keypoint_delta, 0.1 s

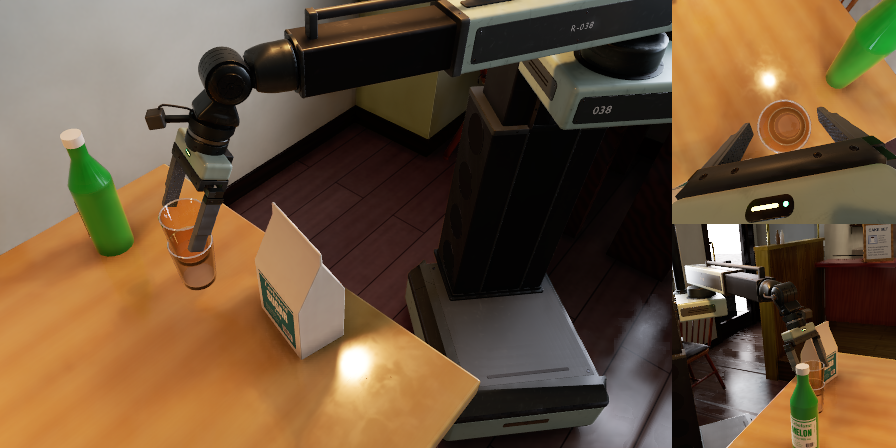R -247 623 638, -36 91 -22, -53 -1 85, 110. Camera 770, 0 70 71, 100 0 0

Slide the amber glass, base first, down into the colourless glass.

R527499518
